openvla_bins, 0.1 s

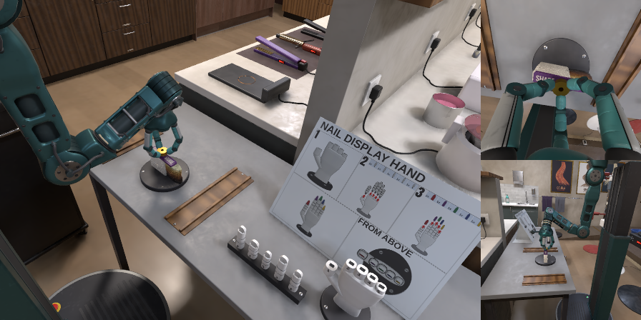R -228 -30 920, -8 75 66, 51 59 -62, 23, tips 0 -20 151, 18 10 151, -16 9 151. Base. Camera 701, 8 -75 -66

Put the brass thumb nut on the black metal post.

128 129 128 125 152 149 13 128 128 128 128 128 128 128 128 128 128 128 128
